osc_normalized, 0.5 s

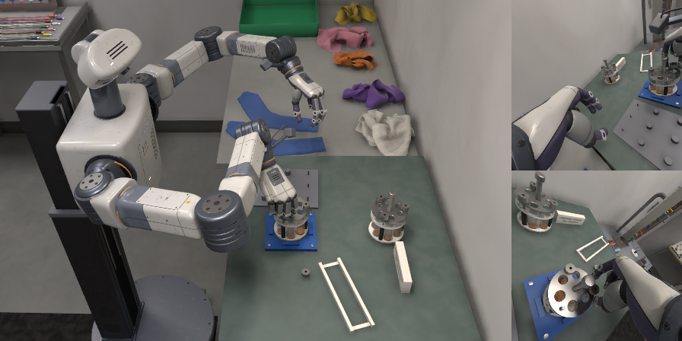R 489 -127 111, 0 0 -100, 59 -81 0, 7, tips 2 31 124, 28 62 126, 7 44 72, -10 41 63, -21 40 57. L 560 187 183, 0 -30 -95, -82 55 -17, 38, tips 15 -21 124, 24 -73 126, 6 -73 125, -10 -40 66, -21 -39 59. Camera 495 -1081 1069, -6 76 -65, 100 4 -4

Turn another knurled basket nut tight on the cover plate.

[0.000, 0.000, 0.000, 0.000, 0.000, 0.000, 1.00, 0.062, 0.040, 0.001, -0.038, -0.045, -0.010, 0.000, 0.000, 0.000, 0.000, 0.000, 0.000, 0.000, 0.000, 0.000, 0.000, 0.000, 0.000, 0.000, 0.000, 0.000, 0.20, 0.000, 0.000, 0.000, 0.000, 0.000, 0.000, 0.000, 0.000, 0.000, 0.000, 0.000, 0.000, 0.000, 0.000, 0.000]
